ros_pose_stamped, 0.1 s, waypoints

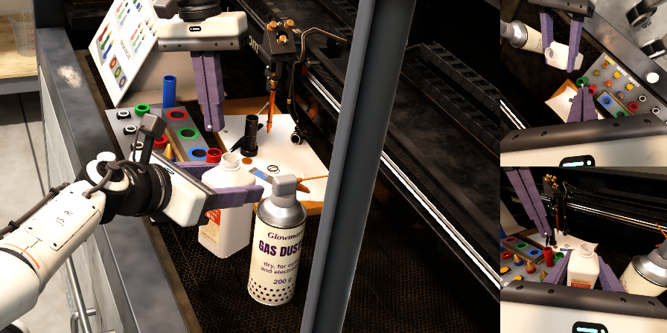R 569 63 106, 64 67 -37, 72 -69 0, 60. L 525 164 144, 19 -22 -96, -93 27 -25, 1. Base. Camera 559 -793 726, 2 82 -57, 100 3 8
right_pose: {position: {x: 0.5687, y: 0.0625, z: 0.1058}, orientation: {x: -0.761, y: -0.324, z: -0.517, w: 0.222}}
right_gripper: {position: 0.0601}
left_pose: {position: {x: 0.5254, y: 0.1636, z: 0.1442}, orientation: {x: -0.585, y: 0.798, z: -0.146, w: 0.014}}
left_gripper: {position: 0.0014}
base: {forward: 0.0000, left: 0.0000, turn_left: 0.000}

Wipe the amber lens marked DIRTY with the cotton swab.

right_pose: {position: {x: 0.5688, y: 0.0630, z: 0.1061}, orientation: {x: -0.762, y: -0.324, z: -0.516, w: 0.222}}
right_gripper: {position: 0.0480}
left_pose: {position: {x: 0.4677, y: 0.1352, z: 0.1213}, orientation: {x: -0.646, y: 0.642, z: -0.345, w: -0.225}}
left_gripper: {position: 0.0000}
base: {forward: -0.0004, left: 0.0000, turn_left: 0.000}
